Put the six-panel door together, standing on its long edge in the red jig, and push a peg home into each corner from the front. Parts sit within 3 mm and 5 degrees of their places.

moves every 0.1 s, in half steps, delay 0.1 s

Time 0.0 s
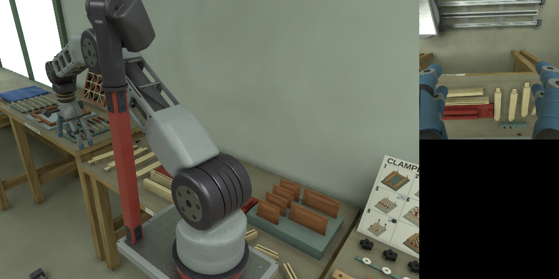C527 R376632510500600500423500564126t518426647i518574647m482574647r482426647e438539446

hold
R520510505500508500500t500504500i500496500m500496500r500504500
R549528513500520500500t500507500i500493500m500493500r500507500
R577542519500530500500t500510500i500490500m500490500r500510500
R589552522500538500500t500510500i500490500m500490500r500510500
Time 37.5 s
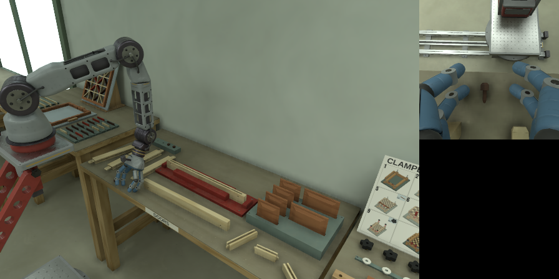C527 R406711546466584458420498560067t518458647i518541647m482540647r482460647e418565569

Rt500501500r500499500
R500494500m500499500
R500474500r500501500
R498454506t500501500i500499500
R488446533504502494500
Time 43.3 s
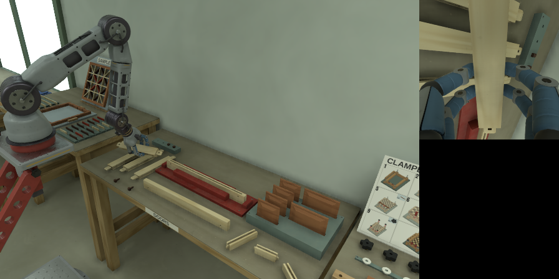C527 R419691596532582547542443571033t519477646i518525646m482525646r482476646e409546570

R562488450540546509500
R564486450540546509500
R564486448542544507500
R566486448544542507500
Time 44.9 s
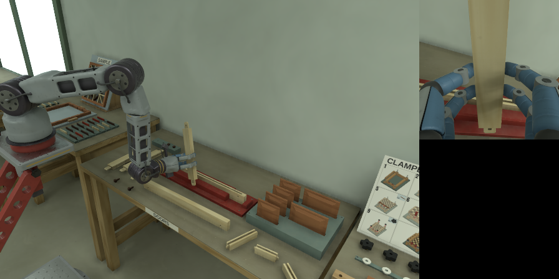C527 R481677548573514567567466434032t519477646i518525646m482525646r482476646e428574508

R589480432532496506500
R589480432528494506500
R591480432522492507500
R591480432517490509500
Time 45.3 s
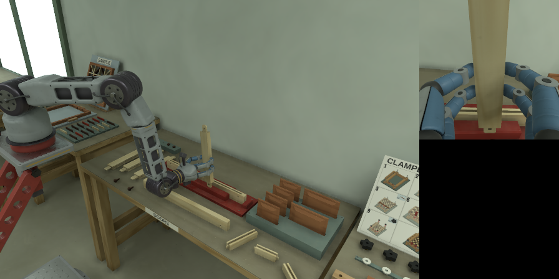C527 R503672532569500572571487431032t519477646i518525646m482525646r482476646e427585495

R591480432511492511500
R590484438507494511500
R591488458503496508500
R581500485502498506500
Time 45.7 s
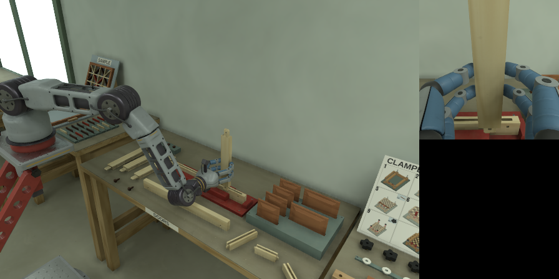C527 R521668518564499576576498436032t519477646i518525646m482525646r482476646e426596490

R561510516
R536514531
R517508521
R504502506500500500500
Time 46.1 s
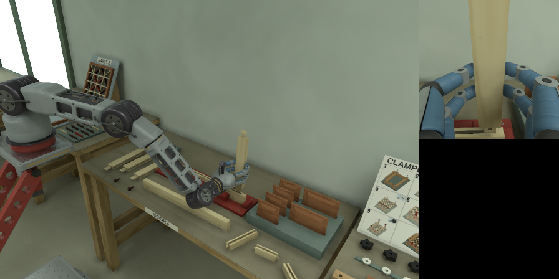C527 R532670520564500577577500436032t519477646i518525646m482525646r482476646e427605494

R500500500
hold
R500502502
R500508500498500498500
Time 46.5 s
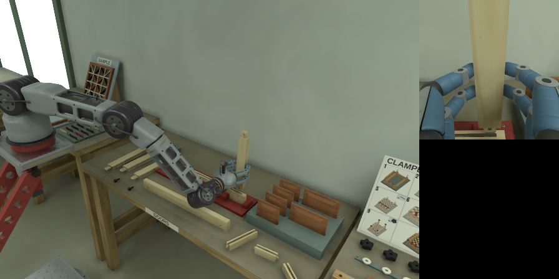C527 R533670521564500577577500436032t519477646i518525646m482525646r482476646e427606494

R500514500498500496500
R498520500
R498526500
R500530500
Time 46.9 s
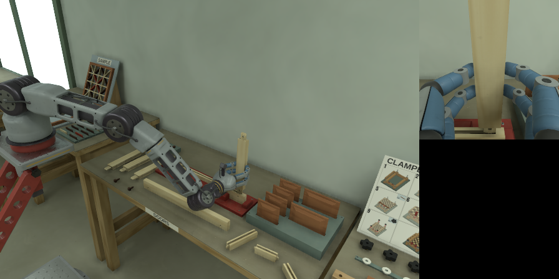C527 R533673521564499577577498436032t519477646i518525646m482525646r482476646e427609494

R500530500
R500528500
R500520500
hold
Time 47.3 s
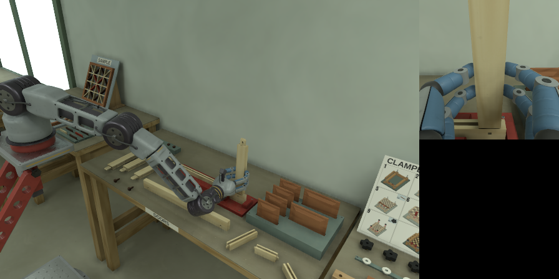C527 R533680521564499577577498436032t519477646i518525646m482525646r482476646e426616495

hold
R500504500t500522491i500468486m500468486r500530487
Rt500509498i500487497m500487497r500512497
Rt500499500i500500501m500500501r500500501
Ri500501500m500501500r500499500
Rt500500499
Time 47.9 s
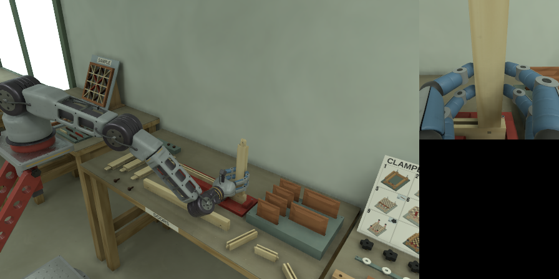C527 R533680521564499577577498436037t519474647i518527647m482527647r482474647e425618495

Rt500500499i500500499m500500499r500500499
Rt500498500i500502500m500502500r500499500
Rt500493500i500506500m500506500r500494500
Rt500490500i500510500m500510500r500490500
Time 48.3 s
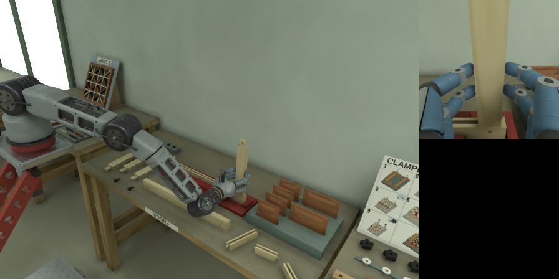C527 R533680521564499577577498436042t519472646i518530647m482529647r482472646e425618495

Rt500489500i500511500m500511500r500488500
Rt500492500i500507500
hold
hold
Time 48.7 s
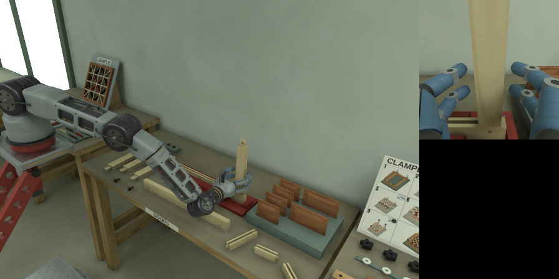C527 R533680521564499577577498436063t519461646i518539647m482539647r482461646e425618495

hold
R498500498
R483500481
R464500465502500502500
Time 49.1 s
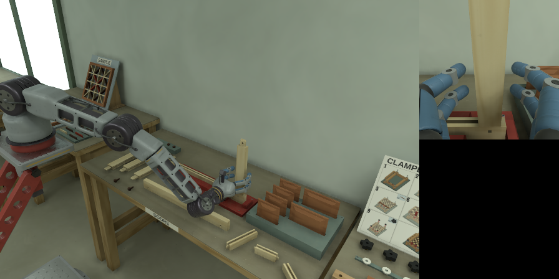C527 R531680520564499577577498436063t519460646i518539647m482540647r482460646e425617494

R435504478511502509500
R413508508521504517500
R403510540524506526500
R404508558524510528500
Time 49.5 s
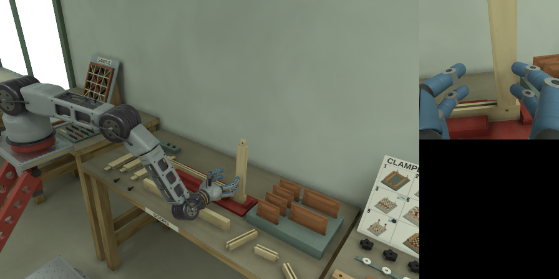C527 R515682520567497575574515434063t519460646i518540647m482540647r482460646e426603491

R405510568520512529500
R405512570516512529500
R405510570510510529500
R405510570504510528500
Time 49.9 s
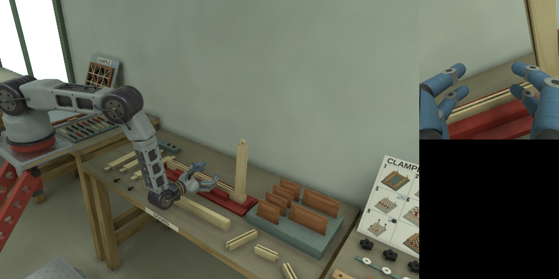C527 R495684534573503568562537431063t519460646i518540647m482540647r482460646e428590498

R405508568498508530500
R407510568494506530500
R407508566488504529500
R407510568482502531500
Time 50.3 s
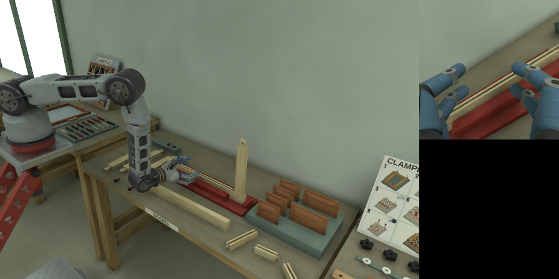C527 R475686548575522563549546426063t519460646i518540647m482540647r482460646e430578509

R407508568478498529500
R409508568474494528500
R409506568470490528500
R409506568468486528500
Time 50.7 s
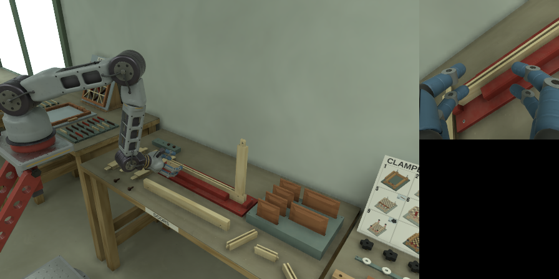C527 R456689563565548558542541419063t519460646i518540647m482540647r482460646e428565526

R409508566466482526500
R411508566462480524500
R411508568460476521500
R411508568460472521500
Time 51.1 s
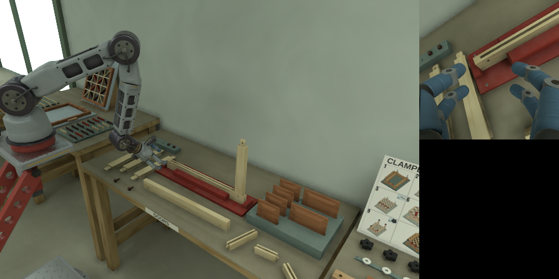C527 R436691577547573550548527416063t519460646i518540647m482540647r482460646e420552549

R411508568460470521500
R409508570458470521500
R409510570459470519500
R411510568461470519500
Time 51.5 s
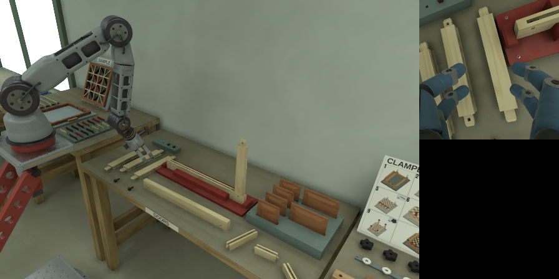C527 R416694591526591533562511423063t519460646i518540647m482540647r482460646e405543573

R409510568463470520500
R409510570463472520500
R409512570463476520500
R413514566467478520500
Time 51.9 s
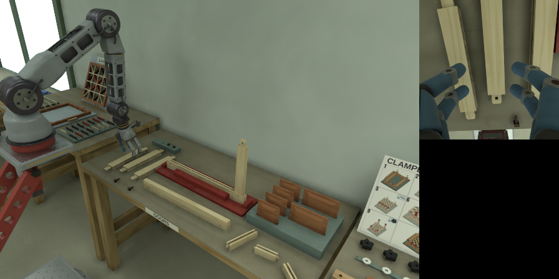C527 R399696603510599514575502434063t519460646i518540647m482540647r482460646e391540589

R439530544477484514500
R471546520487492509500
R492538503
hold
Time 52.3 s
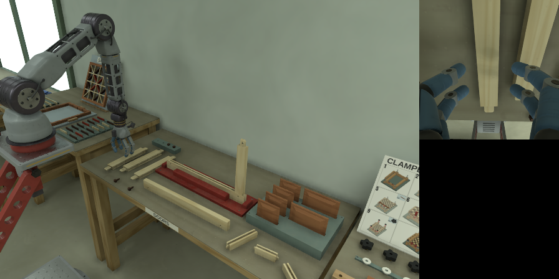C527 R388703611500600499581500441063t519460646i518540647m482540647r482460646e381547603

hold
R500500500
R500502500t500501500i500499500m500499500r500501500
R500514500t500505500i500495500m500495500r500505500
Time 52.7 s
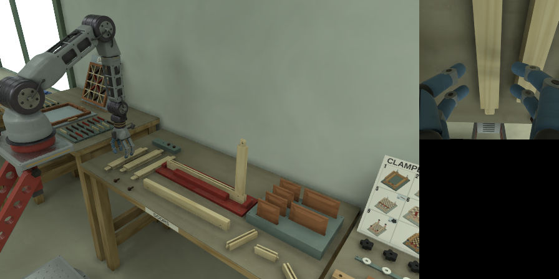C527 R388704611500600500581500441063t519460646i518540647m482540647r482460646e381547603

R500528500
R500538500t500505500i500495500m500495500r500505500
R500542498t500505500i500495500m500495500r500505500
R500534498i500495500m500495500r500505500
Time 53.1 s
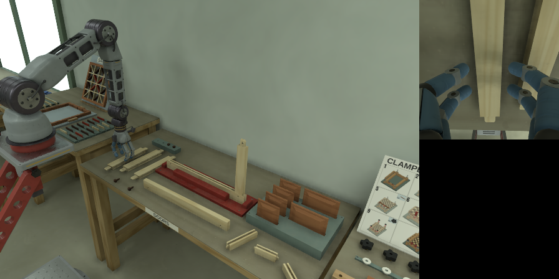C527 R388711611500600500581500441051t519466646i518534647m482534647r482466646e383554605

R500522500t500504500i500495500m500495500r500505500
R500510502t500504500i500495500m500495500r500505500
Rt500504500i500495500m500495500r500505500
Rt500504500i500495500m500495500r500505500
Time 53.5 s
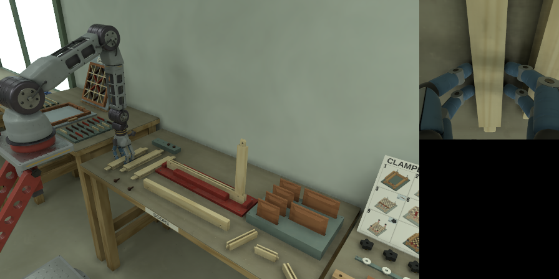C527 R388714611500600500581500441040t519471646i518528647m482528647r482472646e384557606

Rt500504500i500495500m500495500r500505500
Rt500504500i500498500m500495500r500499500
Ri500494498m500494498r500506498
Rt500513496i500478493m500479493r500521493
Rt500523491i500466485m500466485r500535486
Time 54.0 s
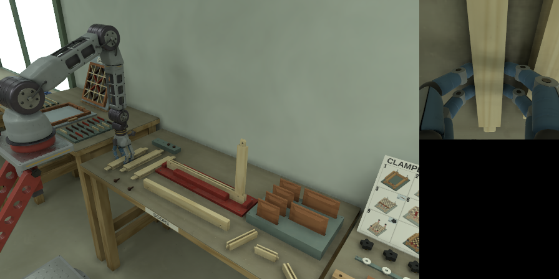C527 R388714611500600500581500441035t519474647i518525647m482525647r482473646e384557606

R500496498t500527489i500462482m500463482r500539482
R500470498500502498500t500526489
R506440496502502498500
R527428482511504493500m500463482r500537483
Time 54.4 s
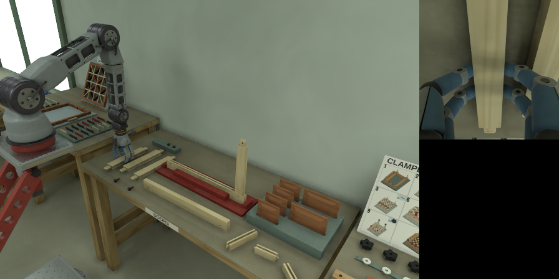C527 R388710611500600500580500440032t519476646i518524646m482524646r482476646e383551604

R553436461519506487500
R572452445527510482500
R580466441531514480500
R584474438533518480500
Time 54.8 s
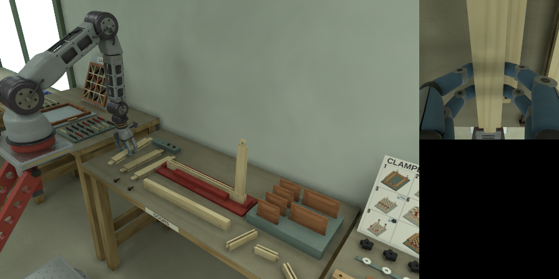C527 R400698602511598515577501436032t519476646i518524646m482524646r482476646e392541589

R584474438535520480500
R584474438535520480500
R584476440535520480500
R584476440535522480500
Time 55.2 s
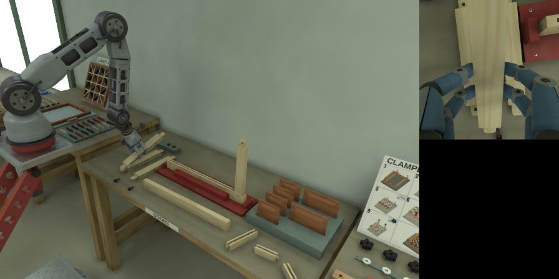C527 R418692590528589536568509427032t519476646i518524646m482524646r482476646e408542568

R584476440536522478500
R584476440536520476500
R586478440536518476500
R584478440536516476500
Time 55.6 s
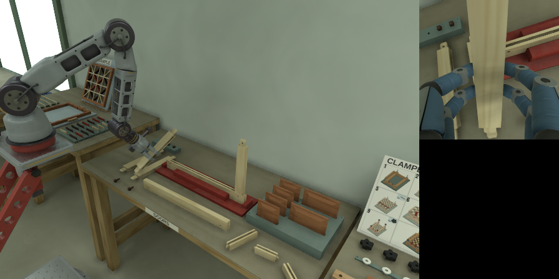C527 R437686578547571552558518421032t519476646i518524646m482524646r482476646e419549545

R584478440534514474500
R586476440532512472500
R586476440530508472500
R584478440526504472500
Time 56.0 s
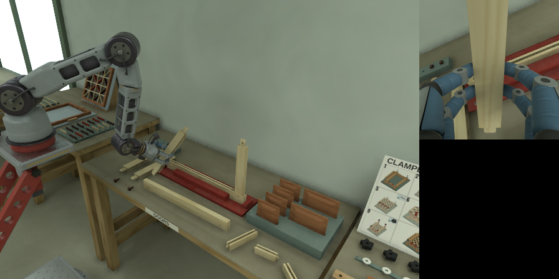C527 R455681565564547561555527421032t519476646i518524646m482524646r482476646e425558525

R584478442522500471500
R586478442518498471500
R586476440514496469500
R586476440510492469500
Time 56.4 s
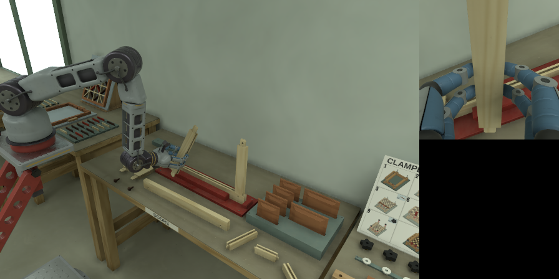C527 R471676554570526566560527425032t519476646i518524646m482524646r482476646e427565513

R588476440504490468500
R588476440500488470500
R588476444496488470500
R587484460492488471500
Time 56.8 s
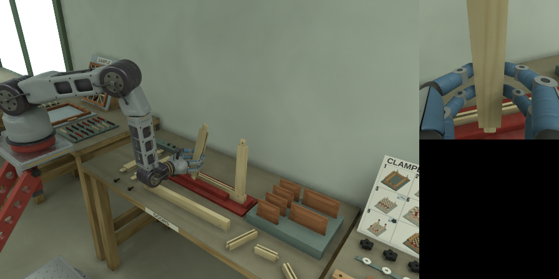C527 R492670540568506573572513432032t519476646i518524646m482524646r482476646e427576499

R583494482492490477500
R568506509495494488500
R544512527
R522512526
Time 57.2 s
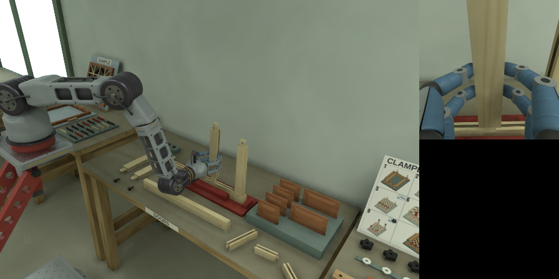C527 R507669537563500577577500437032t519476646i518524646m482524646r482476646e428583499

R507504511
hold
hold
R500506502498502498500
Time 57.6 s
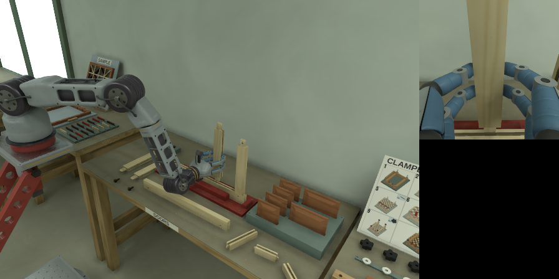C527 R509670540564500577577500436032t519476646i518524646m482524646r482476646e429585502

R502512502
R502518502
R500520500
R500526500
